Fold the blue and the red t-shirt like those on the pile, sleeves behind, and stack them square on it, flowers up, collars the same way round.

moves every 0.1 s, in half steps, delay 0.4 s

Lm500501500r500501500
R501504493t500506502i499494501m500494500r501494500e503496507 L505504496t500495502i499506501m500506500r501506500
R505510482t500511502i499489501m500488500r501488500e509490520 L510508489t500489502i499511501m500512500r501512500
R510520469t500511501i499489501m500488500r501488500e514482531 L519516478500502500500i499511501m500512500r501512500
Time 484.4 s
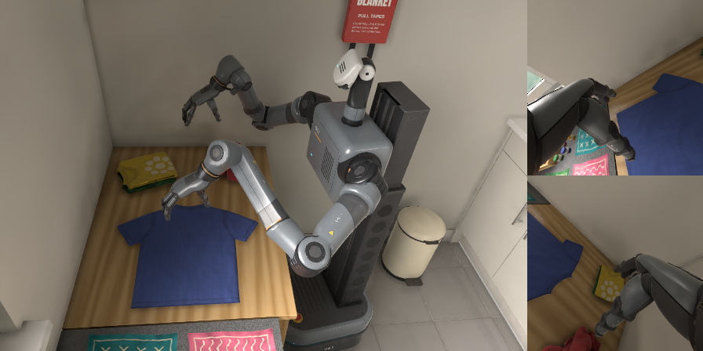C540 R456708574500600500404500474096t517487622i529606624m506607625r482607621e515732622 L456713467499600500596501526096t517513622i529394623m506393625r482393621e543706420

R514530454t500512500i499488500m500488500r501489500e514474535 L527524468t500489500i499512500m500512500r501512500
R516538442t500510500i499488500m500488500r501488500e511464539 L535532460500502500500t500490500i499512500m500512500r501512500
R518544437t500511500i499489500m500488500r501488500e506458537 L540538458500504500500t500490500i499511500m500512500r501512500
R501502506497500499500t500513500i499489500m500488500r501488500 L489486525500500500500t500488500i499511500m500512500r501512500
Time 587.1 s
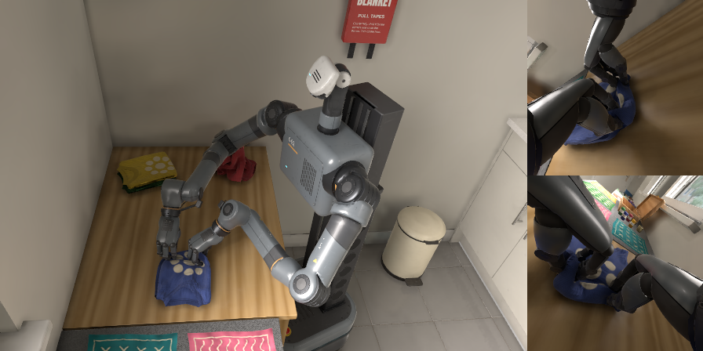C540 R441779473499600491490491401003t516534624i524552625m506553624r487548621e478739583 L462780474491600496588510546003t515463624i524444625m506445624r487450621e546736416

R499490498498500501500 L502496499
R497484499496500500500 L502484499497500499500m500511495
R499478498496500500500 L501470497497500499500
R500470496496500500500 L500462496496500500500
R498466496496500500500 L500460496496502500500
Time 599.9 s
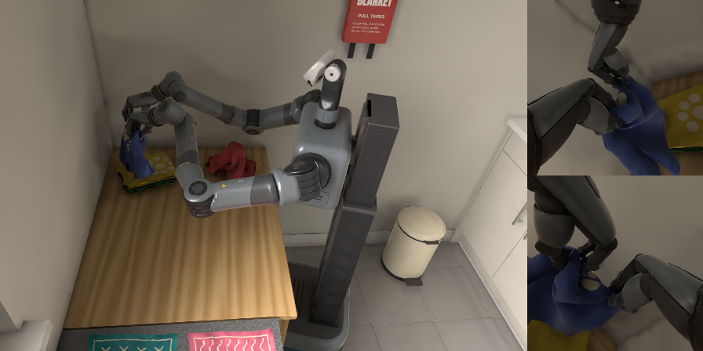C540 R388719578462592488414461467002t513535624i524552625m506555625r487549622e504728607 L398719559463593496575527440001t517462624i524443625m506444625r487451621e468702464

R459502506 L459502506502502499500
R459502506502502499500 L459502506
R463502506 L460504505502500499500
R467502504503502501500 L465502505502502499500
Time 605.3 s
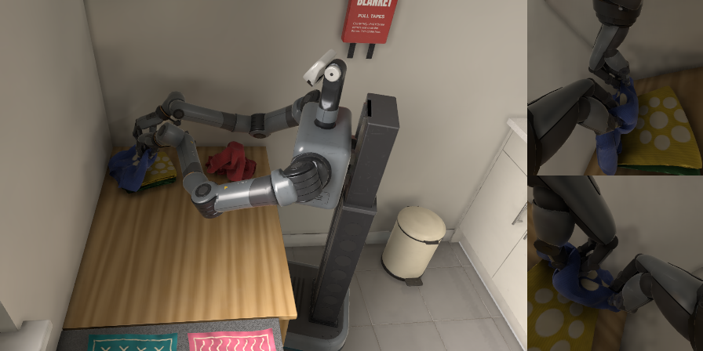C540 R391754596476597498408477467002t513534624i524551625m506555625r487549622e511735610 L401754577478597507576522439002t517462624i524443625m506444625r487451621e472717478

R500500500
hold
hold
hold
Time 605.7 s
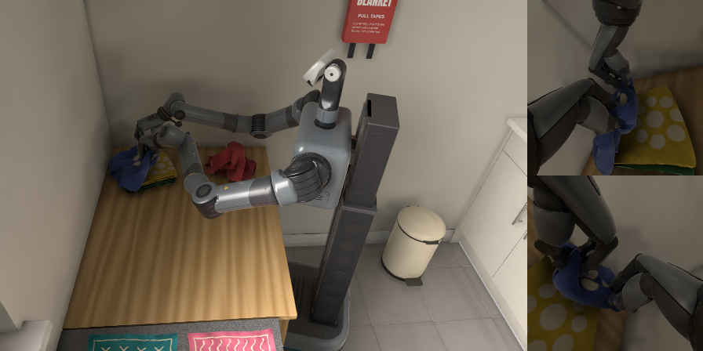C540 R392755597477597499408478467002t513534624i524551625m506555625r487549622e512735611 L402755577478597507576522439002t517462624i524443625m506444625r487451621e473718478

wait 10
R503502501 L503502501
R505506502501500497500 L505506502501502497500
R509508505 L509510505
R511510506499500498500 L511510506499500498500
R511514506498500496500 L514514507500500496500
R512516508500500496500 L514516507500500496500
R514518507500500496500 L512516508500500496500e500500504
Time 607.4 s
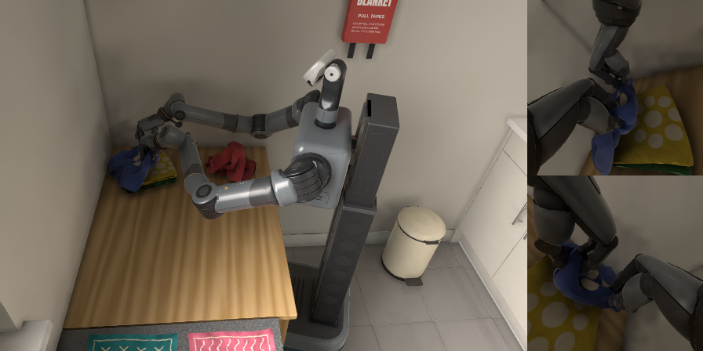C540 R393756597478598499408479467002t513534624i524551625m506555625r487549622e512736611 L403756578479598508576521439002t517462624i524443625m506444625r487451621e473718478

R514518507500500496500 L512518508500500496500
R514518507500500496500 L512516508500500496500
R514518507500500496500 L514518507500500496500
R514518507500500496500 L514518507500500496500
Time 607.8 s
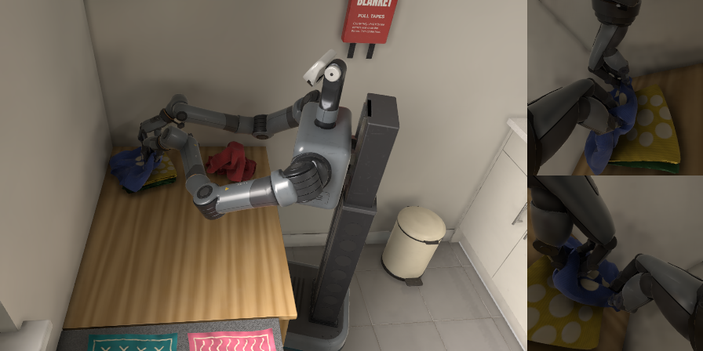C540 R396759599480598499408481467002t513534624i524551625m506555625r487549622e514737612 L406759579482598507577519439002t517462624i524443625m506444625r487451621e473719479

R514516507500500496500 L514518507500502496500
R512516508500500496500 L514518507500502496500
R512518508500500496500 L514518507500500496500
R512518508499502494500 L514518507499500494500
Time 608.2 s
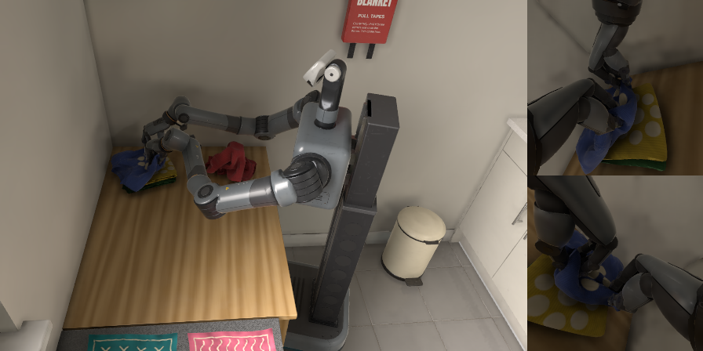C540 R399764600483599499407484467002t513534624i524551625m506555625r487549622e516738613 L408763581485599507577516439002t517462624i524443625m506444625r487451621e474720480

R512518508499502494500 L512518508
R512516508500500496500 L512516508498500496500
R511514506500500496500 L510514507500500496500
R509510505 L506510504500500496500
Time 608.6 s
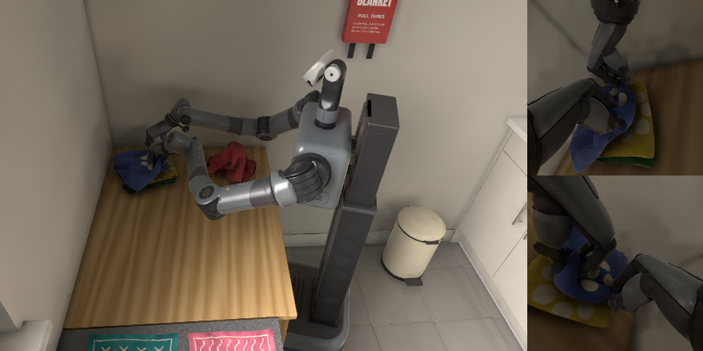C540 R402767602487599499406487467002t513534624i524551625m506555625r487549622e518739613 L411767582488599508578514439002t517462624i524443625m506444625r487451621e475722481

R505510502 L505508502
hold
hold
hold
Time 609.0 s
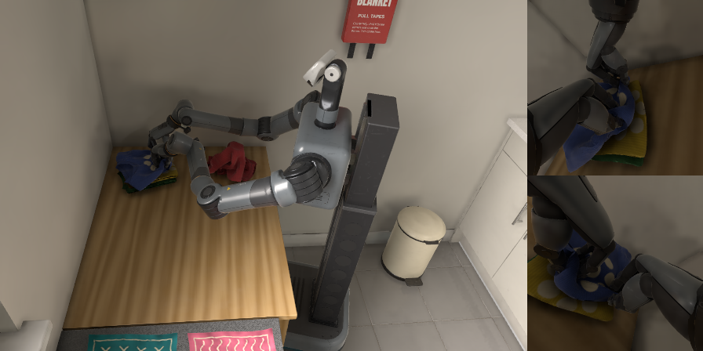C540 R404771603490600499406490468002t513534624i524551625m506554625r487549622e519740614 L414771584492599507578511438002t517462624i524443625m506444625r487451621e476723483

hold
hold
hold
hold
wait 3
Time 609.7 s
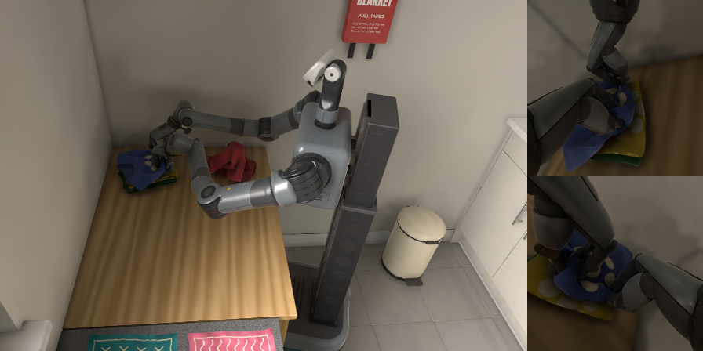C540 R405772603490600499406491468002t513534624i524551625m506554625r487549622e520741614 L414771584492599507578510438002t517462624i524443625m506444625r487451621e476723483

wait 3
L504500498t505467484i498521491m500510495
L505500498t503480491i499510495m500502497r499492501
L505500496t500505499i501492499m500488500r498480502
L505502496t500520500i501485500m500486500r498478501
L505502496t500525500i502481499m500480500r498478500
L505500496t500521500i502483499m500486500r499488498
L505498496t500508500i501492500m500492500
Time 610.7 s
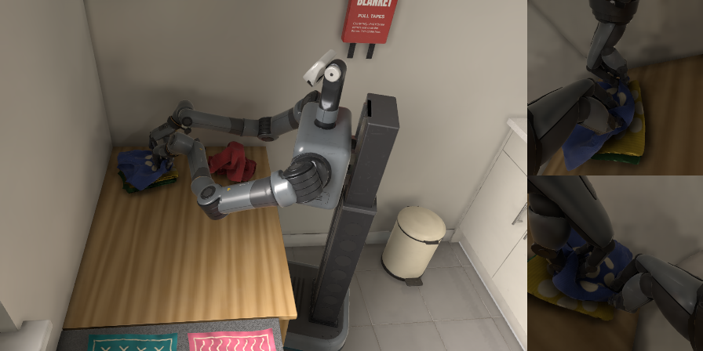C540 R405772603490600499406491468002t513534624i524551625m506554625r487549622e520741614 L415771584492599507578511438002t517462624i524443625m506444625r487450621e476724483

L505500496i500498500m500498500r500498499
L505500496
L505500498t500499500
L504500498i500501500
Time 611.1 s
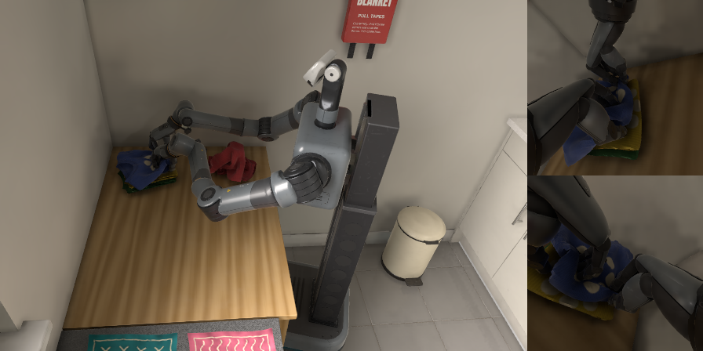C540 R405772603490600499406491468002t513534624i524551625m506554625r487549622e520741614 L416772583492599507578510438041t517482623i526425624m506425624r485425622e476724481

hold
hold
hold
hold
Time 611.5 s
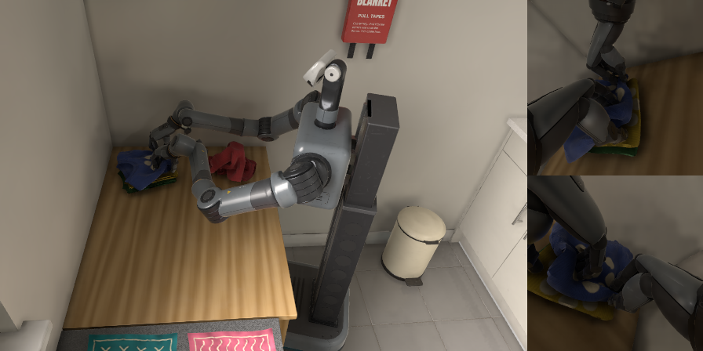C540 R405772603490600499406491468002t513534624i524551625m506554625r487549622e520741614 L417772582492599507578510438045t517484624i526423624m506423624r485423621e476725480

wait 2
L504492498
L505484498
L508474494
L509468491
L508466488500496500500e491486484
L502466481500492500500
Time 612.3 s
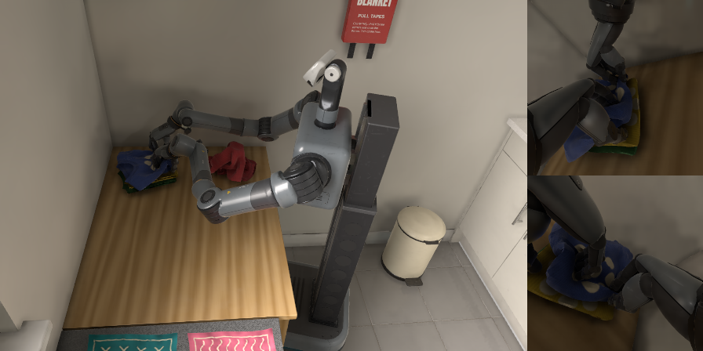C540 R405772603490600499406491468002t513534624i524551625m506554625r487549622e520741614 L417771582492599507578510438044t517484623i526423624m506423624r485423621e476725480

L497468475499488498500
L490470469497486499500
L486472465497484499500
L482474460499484498500
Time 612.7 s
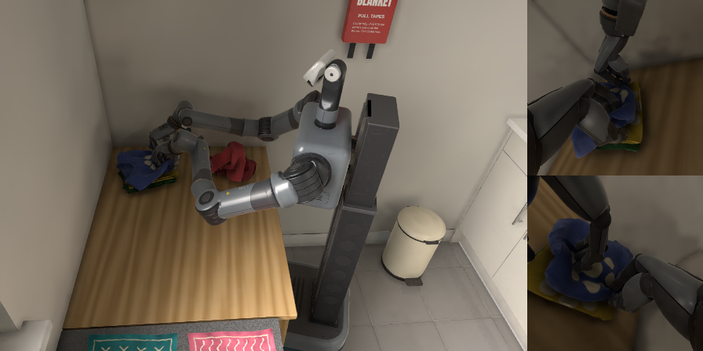C540 R405772603490600499406491468002t513534624i524551625m506554625r487549622e520741614 L419765580492599507579511439044t517484623i526423624m506423624r485423621e475723476

L481478458499484498500
L481478458498484501500
L482478460498482501500
L484478461499482498500
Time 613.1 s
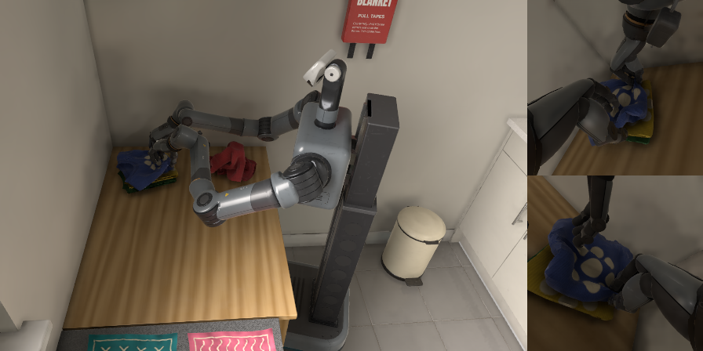C540 R405772603490600499406491468002t513534624i524551625m506554625r487549622e520741614 L417758574492600505585510448044t517484623i526423624m506423624r485423621e474721473

L487480462499482498500
L487480462498482501500
L485482458498482501500e497490479
L485482458500482500500
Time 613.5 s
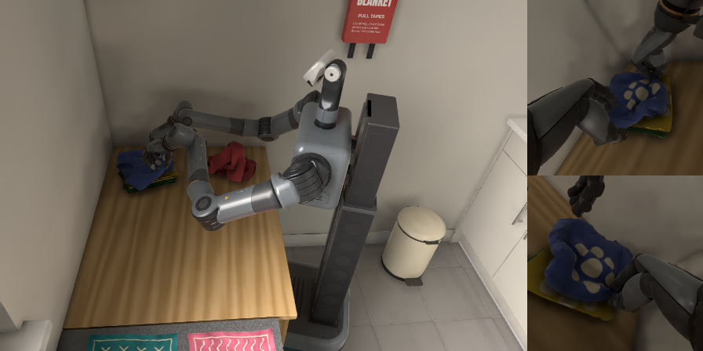C540 R405772603490600499406491468002t513534624i524551625m506554625r487549622e520741614 L413753564492600504591509459044t517484623i526423624m506423624r485423621e474720468

L487484462500484500500
L490488469500486500500
L492492477500490500500
L494494483498494501500
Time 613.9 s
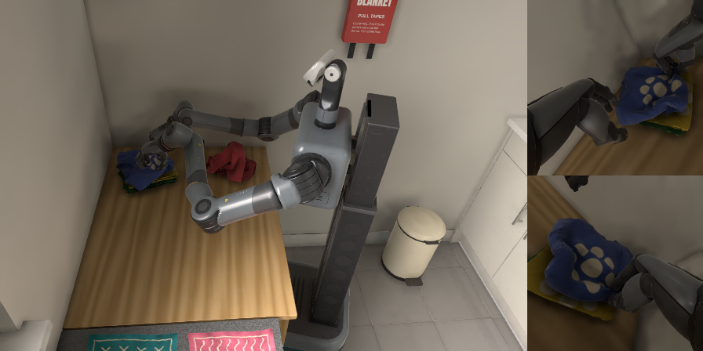C540 R405772603490600499406491468002t513534624i524551625m506554625r487549622e520741614 L410749556492600502596509472044t517484623i526423624m506423624r485423621e474719464

hold
L499498498500498500500
hold
hold
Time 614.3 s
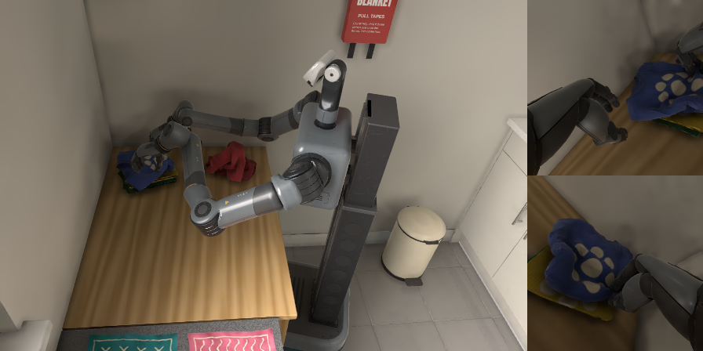C540 R405772603490600499406491468002t513534624i524551625m506554625r487549622e520741614 L408746548492600502598509482044t517484623i526423624m506423624r485423621e474719461

hold
hold
hold
hold
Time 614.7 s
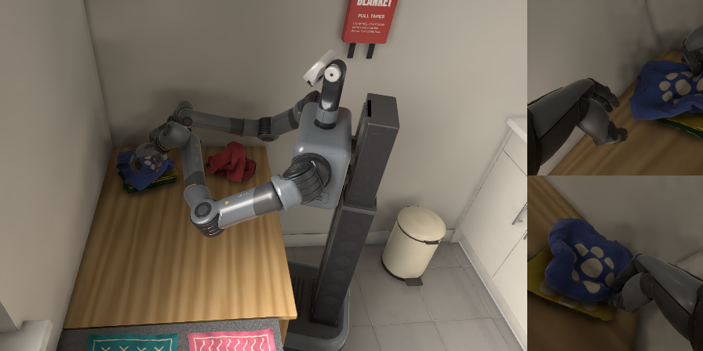C540 R405772603490600499406491468002t513534624i524551625m506554625r487549622e520741614 L407746547491600502598509484044t517484623i526423624m506423624r485423621e474719461

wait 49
Lt500501500i500499500r500499500
L502500505500502500500t500503500i500497500m500497500r500497500
L504502514500506500500
L505504522500508500500
L507506530500510500500
L509508535500512500500
L508510538500514500500
L509512540500516500500
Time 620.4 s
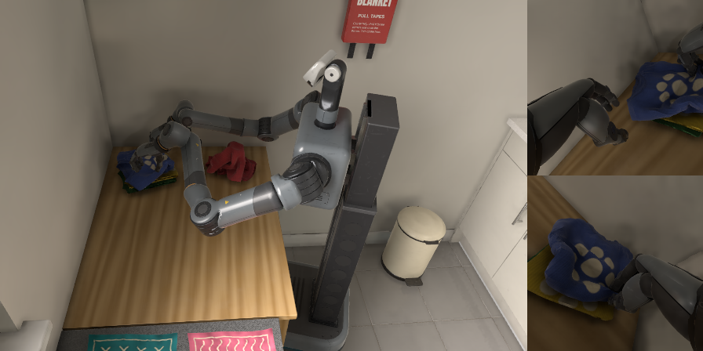C540 R405772603490600499406491468002t513534624i524551625m506554625r487549622e520741614 L408746549491600502598509481049t517486623i526421624m506420624r485421621e474719461

L511512539500516500500
L510514537500514500500
L509516535502514499500e499496516
L509516535502514499500
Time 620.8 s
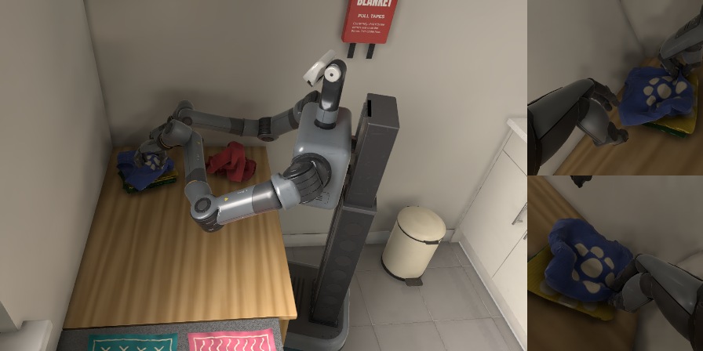C540 R405772603490600499406491468002t513534624i524551625m506554625r487549622e520741614 L410748557492600502595509472050t517486623i527420624m506420624r484420621e473719465

L509516535501514502500
L512518536501516502500
L513518538503516501500
L514520540502514499500
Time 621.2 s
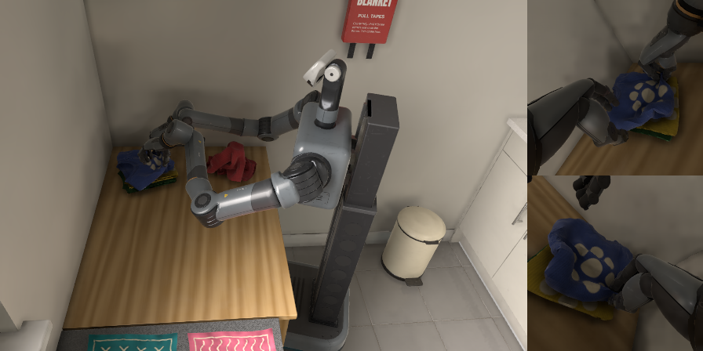C540 R405771603490600499406491468002t513534624i524551625m506554625r487549622e520740614 L412751565493600503592508461050t517486623i527420624m506420624r484420621e473719470

L514522540500514500500
L512526536501516502500
L511528528503514501500
L509530520503512501500
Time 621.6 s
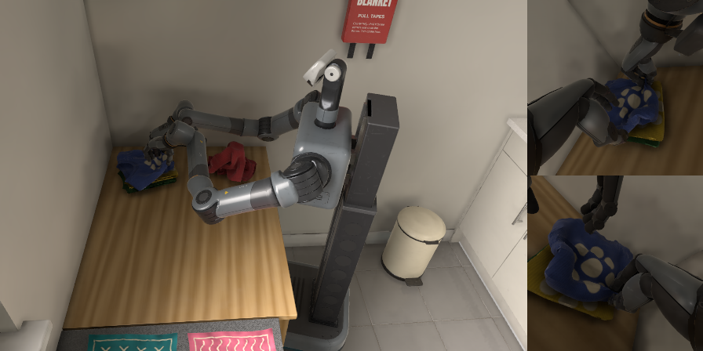C540 R405772603490600499406491468002t513534624i524551625m506554625r487549622e520740614 L414755574492600505587509451050t517486623i527420624m506420624r484420621e473719474

L505530511501512502500
L502534504
L500538500
L500538500502500499500
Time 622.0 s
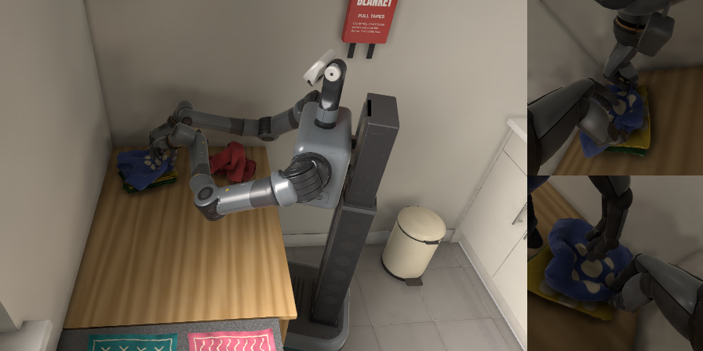C540 R405772603490600499406491468002t513534624i524551625m506554625r487549622e520740614 L417761581492600506581510442050t517486623i527420624m506420624r484420621e474721479

L500534500
L500526500e501504502
L502518499
L500508500
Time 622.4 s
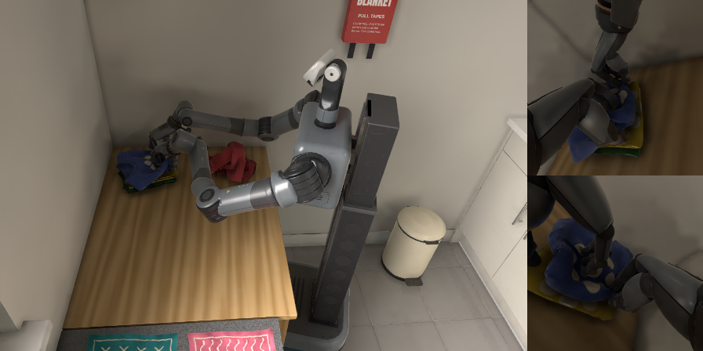C540 R405772603490600499406491468002t513534624i524551625m506554625r487549622e520740614 L417769582492599507578510438050t517486623i527420624m506420624r484420621e476723480

hold
Lm500501500
hold
hold
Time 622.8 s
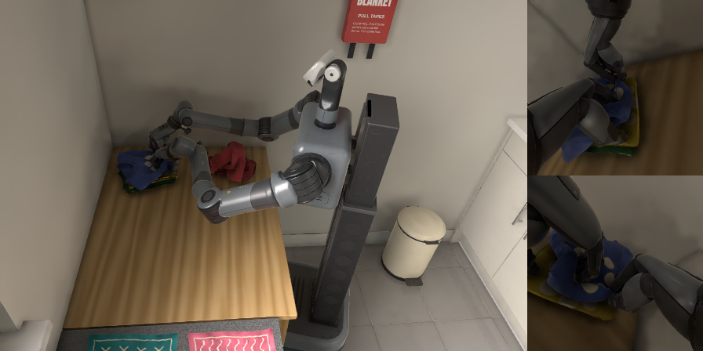C540 R405772603490600499406491468002t513534624i524551625m506554625r487549622e520741614 L417774582492599507578511438050t517486623i527420624m506420624r484420621e476725480

Li500500501r500499500
Lm500500501
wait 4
Lt500495500i500505499m500506499r500504500
L500502500r500505500
Lt500495500i499506499m500506499
Lt500496500i500505500m500505500r500505500
Lt500496500m500505500r500505500
Lt500496500i500504500r500505500
Lt500496500i500505500m500505500r500505500
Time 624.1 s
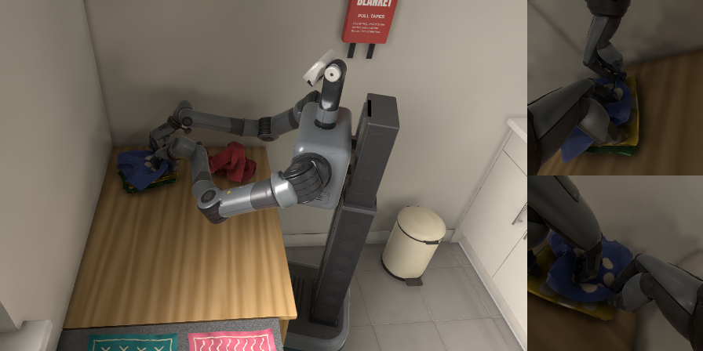C540 R405772603490600499406491468002t513534624i524551625m506554625r487549622e520741614 L417774582492599507578511438044t517484624i526423625m506424625r485422621e477725480

Lt500496500m500505500r500505500
Lt500496500i500505500m500505500r500505500
Lt500496500i499505500m500505500r500505500
Lt500495500i499506500m500505500r500505500
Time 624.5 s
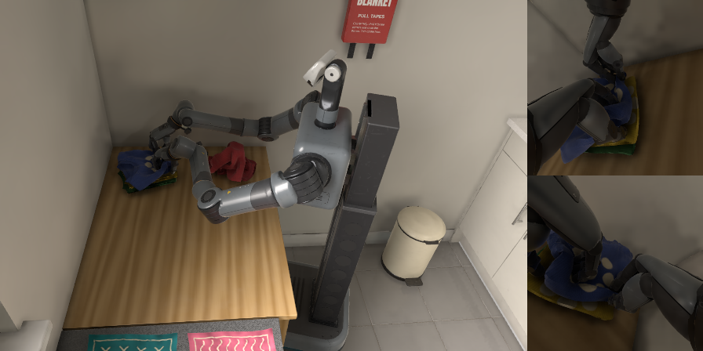C540 R405772603490600499406491468002t513534624i524551625m506554625r487549622e520741614 L417774582492599507578511438036t517480624i526427625m506429624r485427621e477725480

Lt500495500i499506500m500506500r500505500
Lt500495500i499507500m500506500r500505500
Lt500495500i499507499m500507499r500505500
Lt500495500i499508499m500507499r500506500
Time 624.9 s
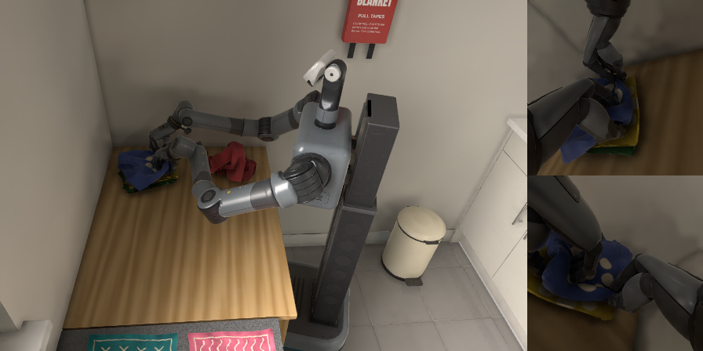C540 R405772603490600499406491468002t513534624i524551625m506554625r487549622e520741614 L417774582492599507578511438027t517476624i526431625m506433625r486432621e477725480

Lt500495500i499508499m500507499r501506500
Lt500495500m500507499r501506500
Lt500494500i499507500m500507499r501506499
Lt500494499i499507499m500507499r501507499
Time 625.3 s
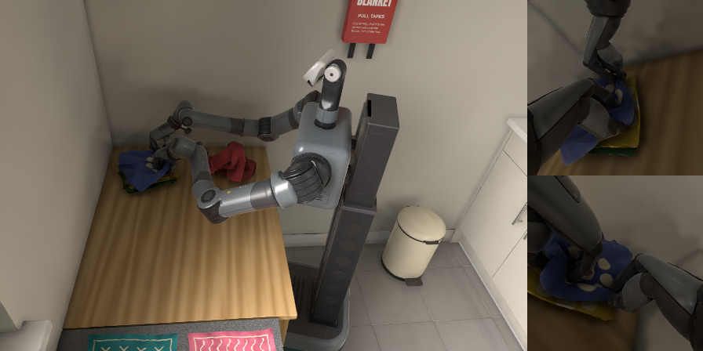C540 R405772603490600499406491468002t513534624i524551625m506554625r487549622e520741614 L417774582492599507578511438017t517470624i525437625m506437626r486438621e477725480

Lt500493499i499508499m500507499r501506499
Lt500492499m500507499r500506500
Lt501493498i499507498m500504498r500505500
Lt502479493i499515495m500508496
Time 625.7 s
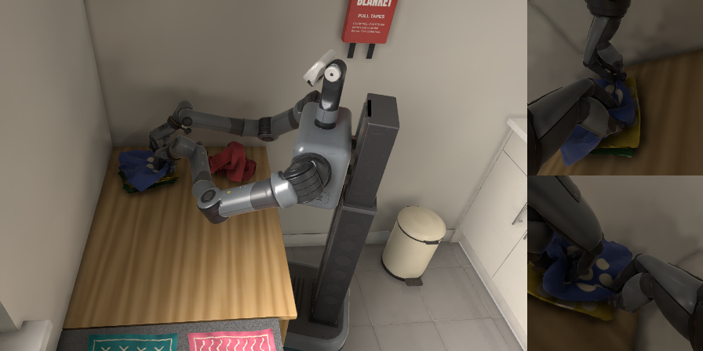C540 R405772603490600499406491468002t513534624i524551625m506554625r487549622e520741614 L417774582492599507578511438008t517466624i525441626m506443625r487444622e477725480

Lt504467486i498522491m500512494
Lt505463482i498525489m500514493
L499504498
hold
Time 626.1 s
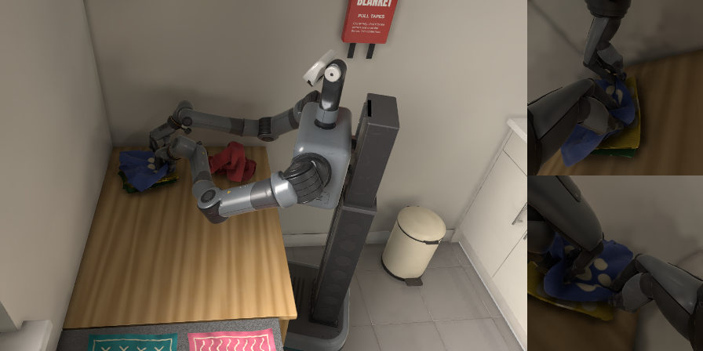C540 R405772603490600499406491468002t513534624i524551625m506554625r487549622e520741614 L417774582492599507578511438004t516465625i524444626m506446627r487449622e477725480

L500504500
hold
L500502500
L497502499
hold
L500504500
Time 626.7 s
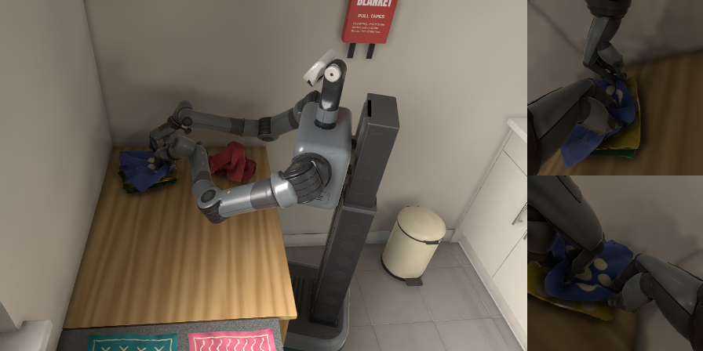C540 R405772603490600499406491468002t513534624i524551625m506554625r487549622e520741614 L417774583492599507578511438001t516463624i524445626m506445626r487450622e477725480

hold
L498502501
L498502501
hold
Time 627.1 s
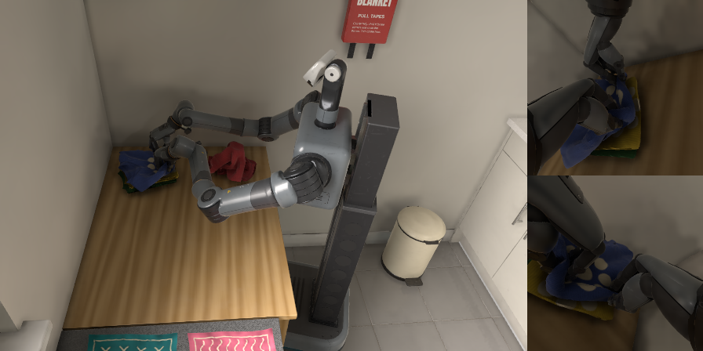C540 R405772603490600499406491468002t513534624i524551625m506554625r487549622e520741614 L416774583492599507578511438001t516463624i524445626m506445626r487450622e476725481

hold
L498502501
hold
hold
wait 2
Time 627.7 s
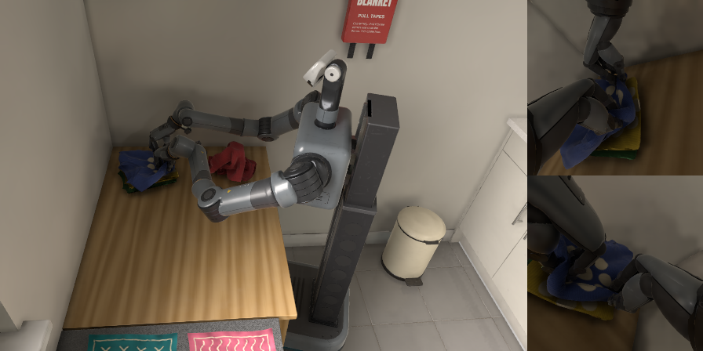C540 R405771603490600499406491468002t513534624i524551625m506554625r487549622e520741614 L416774583492599507578511438001t516463624i524445626m506445626r487450622e476725481

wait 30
R500498500 L500498500
R498494501 L499494498
R497488499501500502500 L498486496501500502500
R497486497 L498480495
R496482495502500504500 L496476495500500504500
R496478495 L494472496500500504500
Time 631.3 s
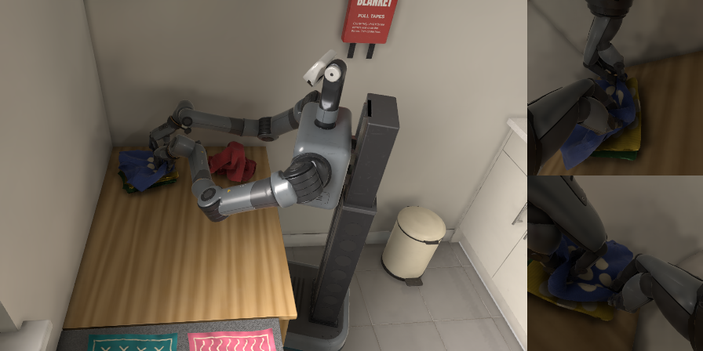C540 R405771603490600499406491468002t513534624i524551625m506554625r487549622e520741614 L416773583492599507578511438001t516463624i524445626m506445626r487450622e476725482

R493478494502500504500 L493472494502500504500
R493478494500500504500 L492472493502500504500
R492478493500498504500 L492474493502500504500
R490476493502498504500 L492474493500500504500
